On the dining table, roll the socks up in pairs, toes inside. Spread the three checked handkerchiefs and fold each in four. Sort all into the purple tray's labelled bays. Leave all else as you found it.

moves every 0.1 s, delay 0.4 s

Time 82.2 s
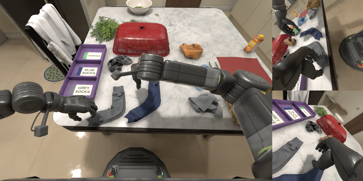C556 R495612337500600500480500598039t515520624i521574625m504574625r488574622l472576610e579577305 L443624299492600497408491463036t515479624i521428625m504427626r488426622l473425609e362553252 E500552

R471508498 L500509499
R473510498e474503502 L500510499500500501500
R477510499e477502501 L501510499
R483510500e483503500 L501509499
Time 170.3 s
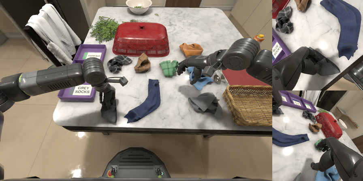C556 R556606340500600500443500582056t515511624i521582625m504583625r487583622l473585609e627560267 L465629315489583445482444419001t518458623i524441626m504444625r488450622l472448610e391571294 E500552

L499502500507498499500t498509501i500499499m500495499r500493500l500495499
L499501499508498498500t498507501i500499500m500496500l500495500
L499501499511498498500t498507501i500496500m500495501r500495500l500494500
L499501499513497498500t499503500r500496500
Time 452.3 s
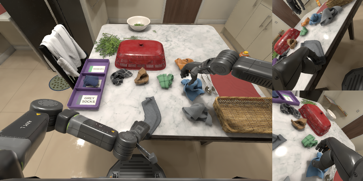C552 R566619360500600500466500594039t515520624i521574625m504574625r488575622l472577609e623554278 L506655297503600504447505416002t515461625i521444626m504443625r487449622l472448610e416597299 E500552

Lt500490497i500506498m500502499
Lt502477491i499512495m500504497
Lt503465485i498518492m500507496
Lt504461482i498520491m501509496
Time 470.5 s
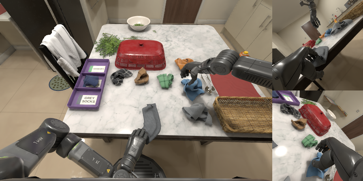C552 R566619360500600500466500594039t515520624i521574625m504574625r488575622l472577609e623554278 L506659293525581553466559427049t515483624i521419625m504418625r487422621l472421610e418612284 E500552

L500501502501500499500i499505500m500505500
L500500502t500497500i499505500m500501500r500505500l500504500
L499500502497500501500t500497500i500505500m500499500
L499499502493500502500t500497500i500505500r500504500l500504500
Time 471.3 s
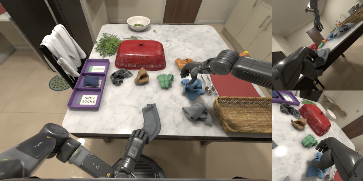C552 R566619360500600500466500594039t515520624i521574625m504574625r488575622l472577609e623554278 L507659295528575560468566432038t515477624i521425626m504422625r487428622l472427609e418613282 E500552

L500497503488500505500t500497500i500502500
L500497503486500506500t500497500r500505500l500504500e500492511
L500497503485500507500t500497500i499499500
L500497504484500507500t500497500r500505500l501504500
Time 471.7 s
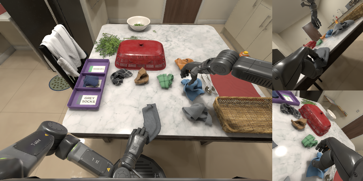C552 R566619360500600500466500594039t515520624i521574625m504574625r488575622l472577609e623554278 L507658295524582552465557426033t515474624i521429626m504422625r487432622l472431609e417612284 E500552

L500497504484500507500t500497500
L500498504485500507500t500497500r500505500l500503500e504490512
L501498503485500506500t500497500e506490513
L501499503487500505500t500497500
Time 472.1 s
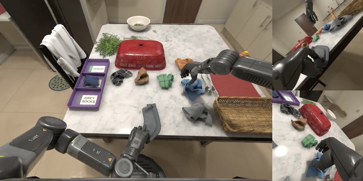C552 R566619360500600500466500594039t515520624i521574625m504574625r488575622l472577609e623554278 L507657296517592536461540417029t515470624i521430626m504422625r487436622l472436609e417609287 E500552

Lt501490497i500507499m500503500r500491500l500490500
Lt502479492i500513497m500507499l500490500
Lt503472487i500517495m500510498r500492500l500493500
L498501499i500514495m500508498r500498501l501500500
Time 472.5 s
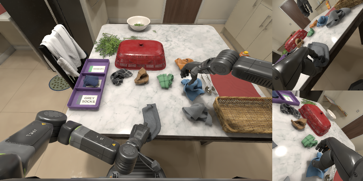C552 R566619360500600500466500594039t515520624i521574625m504574625r488575622l472577609e623554278 L508655297506599514458515411025t515466624i521430625m504422625r487441622l472439609e419604293 E500552

Li500515496m500506499l500502500
Lr500501500
Lt502482491i499516495r500501500
L499500500498499501500i499516495m500504499r500501500l500502500
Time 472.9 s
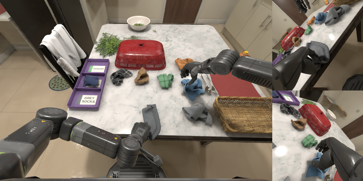C552 R566619360500600500466500594039t515520624i521574625m504574625r488575622l472577609e623554278 L508655297505599510457511410007t517453620i521435624m504428624r487434621l472430609e419604294 E500552

L500497502494499503500t502481490i499517495r500501500
L501495504491500504500r500501500
L502494505490500504500r500501500
L503492507489500505500i499518494m501504499r500501500l500501500
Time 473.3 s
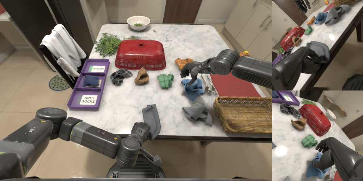C552 R566619360500600500466500594039t515520624i521574625m504574625r488575622l472577609e623554278 L508655297504599509458510410004t517452620i521435625m504431624r487435621l472432609e419604294 E500552

L503491508487500506500t502480490r500501500
L504491509485500507500e512486515
L504491510483500508500r500501500
L504492509484500507500t502479489l500501500
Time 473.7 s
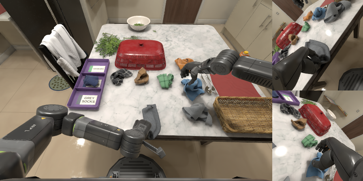C553 R566619360500600500466500594039t515520624i521574625m504574625r488575622l472577609e623554278 L508653299498600496458495409003t517453621i522435625m504433624r487436621l472434609e421601297 E500552

L503494509485499506500m500504499r500501500
L503495508486499506500
L503496508487499506500i498519494
L504497508487500506500
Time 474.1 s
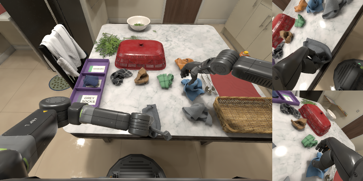C553 R566619360500600500466500594039t515520624i521574625m504574625r488575622l472577609e623554278 L510650302488596473460471413003t517453621i522435625m504433624r487437621l472435609e426596302 E500552

L504498509487499506500r500501500
L504499509489499505500t503478488l500501500
L504500508492499503500m500504499
L504501508494499503500
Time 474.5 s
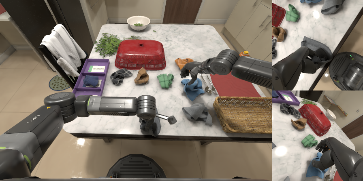C553 R566619360500600500466500594039t515520624i521574625m504574625r488575622l472577609e623554278 L511648304481588457464453419003t517453621i521435625m504434624r487437621l472435609e430594304 E500552

L504502508495499502500
L503502508496499502500i500519493
L503502507498499501500
L502502506500498500500
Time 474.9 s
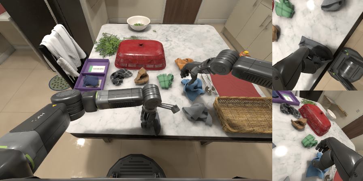C553 R566619360500600500466500594039t515520624i521574625m504574625r488575622l472577609e623554278 L513648308476580445468440427003t516453621i520436626m504434624r487438621l472436609e437593306 E500552

L502502505
L500502503
hold
hold
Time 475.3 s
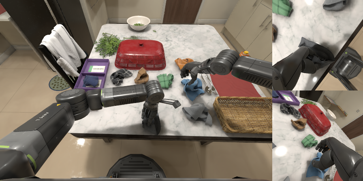C553 R566619360500600500466500594039t515520624i521574625m504574625r488575622l472577609e623554278 L514649311475576440471435430003t516453622i521436625m504434624r487438621l472436609e441592306 E500552

L499499499
hold
Lt502479489i499518494m500503499
L501500501504500498500t502483491i499516495m500502499
L502501502509500496500t501484492i500515495
